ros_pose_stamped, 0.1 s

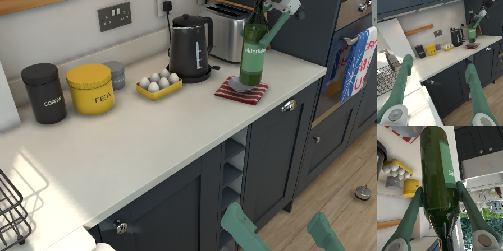R 305 -671 516, 62 40 -68, -56 83 -2, 72. L 389 107 584, 32 -94 -7, -87 -27 -42, 124. Camera 494 404 943, 1 -82 -58, -100 -1 -1
right_pose: {position: {x: 0.3051, y: -0.6710, z: 0.5161}, orientation: {x: -0.273, y: 0.875, z: 0.107, w: 0.386}}
right_gripper: {position: 0.0724}
left_pose: {position: {x: 0.3893, y: 0.1071, z: 0.5835}, orientation: {x: 0.491, y: -0.543, z: 0.626, w: 0.269}}
left_gripper: {position: 0.1240}

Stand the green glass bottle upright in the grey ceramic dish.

right_pose: {position: {x: 0.3162, y: -0.7157, z: 0.5086}, orientation: {x: -0.204, y: 0.894, z: 0.086, w: 0.389}}
right_gripper: {position: 0.0438}
left_pose: {position: {x: 0.3895, y: 0.1079, z: 0.5840}, orientation: {x: 0.490, y: -0.543, z: 0.627, w: 0.269}}
